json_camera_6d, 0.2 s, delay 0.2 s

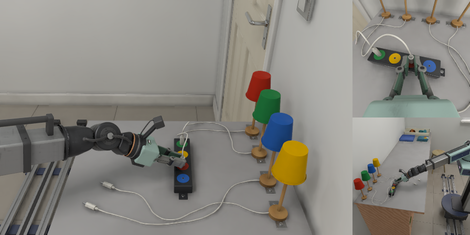R 6 118 960, 81 31 49, 27 54 -80, 13. Camera 692, 1 -83 -56
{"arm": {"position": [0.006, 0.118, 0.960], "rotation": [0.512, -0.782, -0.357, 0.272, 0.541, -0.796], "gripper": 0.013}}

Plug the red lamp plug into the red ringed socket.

{"arm": {"position": [0.006, 0.123, 0.964], "rotation": [0.527, -0.775, -0.348, 0.269, 0.541, -0.797], "gripper": 0.000}}
